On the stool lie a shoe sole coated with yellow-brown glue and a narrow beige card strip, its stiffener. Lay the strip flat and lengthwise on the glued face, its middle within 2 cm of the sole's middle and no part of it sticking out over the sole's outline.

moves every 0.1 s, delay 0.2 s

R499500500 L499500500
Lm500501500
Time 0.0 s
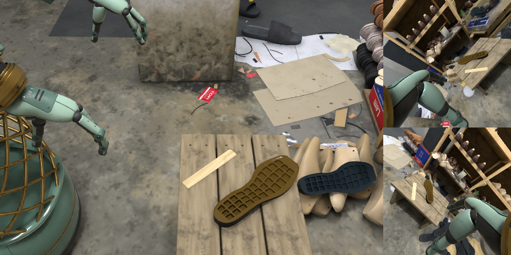C546 R454602343500600500600500495081t513490603i518589604m503590605e435506337 L462605417500600500400500505080t513510603i518411604m503411605e441507422

Li498500500m500516499
Li496500500m500537488
Li496500500m501548468
Li497500500m502537463
Lm501518471
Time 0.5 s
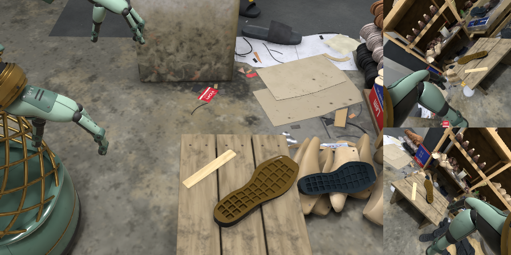C546 R454602343500600500600500495081t513490603i518589604m503590605e435505337 L462605417500600500400500505074t513510603i515411604m503436600e441507422

Lm501505487
Lm500502494
Lt500499500m500500496
L503498496500503500500t500492501i499508501
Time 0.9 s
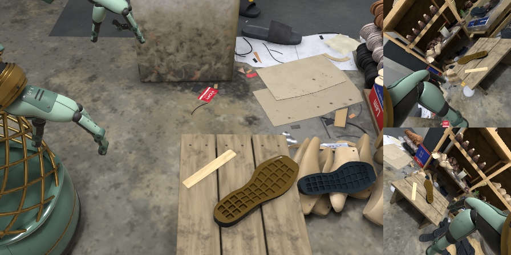C546 R454602343500600500600500495081t513490603i518589604m503590605e435505337 L462605417500600500400500505060t513510603i513411604m505463566e441507422

L507495491500508500500t500489498i499511497
L513491485500511500500t500486492i500513493
L518487479500513500500t500487487i500512487
L524484474500514500500t500490488i500509489
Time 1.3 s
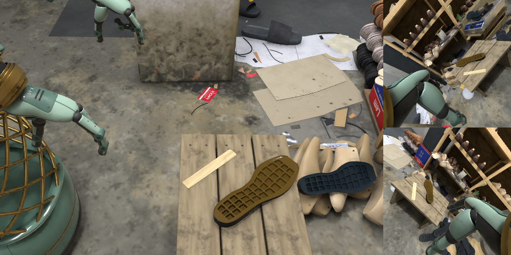C546 R454602343500600500600500495081t513490603i518589604m503590605e435505337 L465603414500600500401500513047t513502604i512421604m505463563e440506422

L528481469500514499500t500497499i500503499m500500499
L530479466500514499500t500489499i501510498m500500497
L531479465499514500500t500498499i501501499m501500500
L531479466499514500500t500489496i501510495m500500499
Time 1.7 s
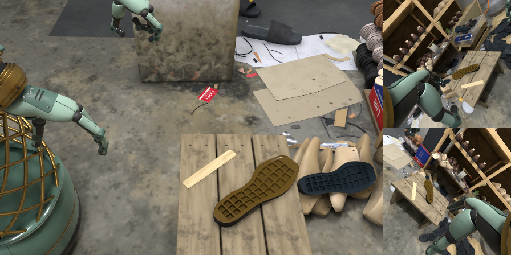C546 R454602343500600500600500495081t513490603i518589604m503590605e435505337 L476596402500600501406500533031t513491594i513431594m505463562e436502420

L531480467499515499500t500503497i500496498m500500502
L528481469499515499500m500500501
L524483473499514499500
L520486478499514499500
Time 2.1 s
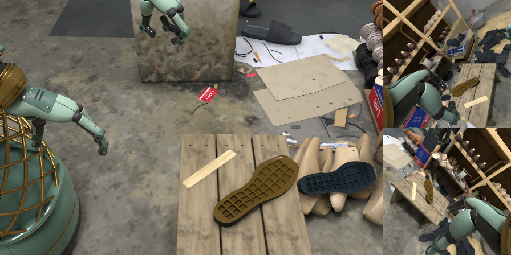C546 R454602343500600500600500495081t513490603i518589604m503590605e435505337 L490587387500600501415499553022t513484591i514437591m505463562e437503419

L517489482499513500500
L512492487499512500500
L508495491499512499500
L504497495500509499500
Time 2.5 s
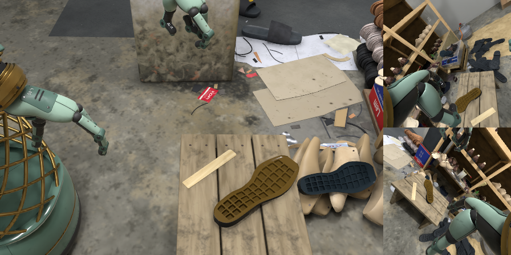C546 R454602343500600500600500495081t513490603i518589604m503590605e435505337 L498581377499600500428499569028t513488590i513433591m505463562e442510422

hold
hold
hold
hold
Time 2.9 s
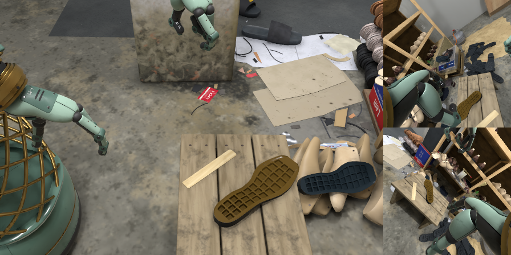C546 R454602343500600500600500495081t513490603i518589604m503590605e435505337 L500580376500600501435499576028t513489590i513433591m505463562e445515423

hold
L498499500
hold
L498500501
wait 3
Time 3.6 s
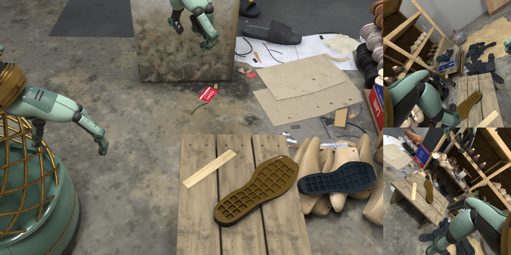C546 R454602343500600500600500495081t513490603i518589604m503590605e435505337 L500580376500600500435500576028t513489590i513433591m505463562e445515423

R499502500 L499502500
R499506500e501507499 L499506500e502509500
R500510500e500511499 L498510500e501514500
R500513500e499514500 L498513500e501517500
R499516500e499517500 L499516500e501520499
